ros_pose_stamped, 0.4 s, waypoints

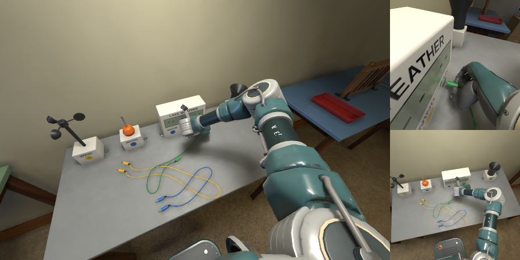R 630 -286 30, 49 -1 -87, -4 -100 -1, 1, tips 17 35 106, 18 57 108, 7 45 63, -10 42 56, -22 42 51. Base. Head -24 48. Camera 126 -36 648, 61 -27 -74, -41 -91 0
pose: {position: {x: 0.6303, y: -0.2864, z: 0.0303}, orientation: {x: 0.968, y: -0.018, z: 0.252, w: 0.001}}
gripper: {position: 0.0007}
thumb: {thumb_x: 0.0173, thumb_y: 0.0355, thumb_z: 0.1057}
index: {index_x: 0.0184, index_y: 0.0573, index_z: 0.1075}
middle: {middle_x: 0.0065, middle_y: 0.0451, middle_z: 0.0630}
ring: {ring_x: -0.0101, ring_y: 0.0425, ring_z: 0.0562}
little: {little_x: -0.0219, little_y: 0.0417, little_z: 0.0511}
base: {forward: 0.0000, left: 0.0000, turn_left: 0.000}
head: {pan: -0.418, tilt: 0.835}

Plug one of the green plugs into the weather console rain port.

pose: {position: {x: 0.6345, y: -0.2864, z: 0.0309}, orientation: {x: 0.967, y: -0.024, z: 0.252, w: 0.002}}
gripper: {position: 0.0000}
thumb: {thumb_x: 0.0213, thumb_y: 0.0578, thumb_z: 0.0912}
index: {index_x: 0.0234, index_y: 0.0353, index_z: 0.0917}
middle: {middle_x: 0.0066, middle_y: 0.0443, middle_z: 0.0631}
ring: {ring_x: -0.0106, ring_y: 0.0419, ring_z: 0.0565}
little: {little_x: -0.0211, little_y: 0.0410, little_z: 0.0510}
base: {forward: 0.0000, left: -0.0001, turn_left: 0.000}
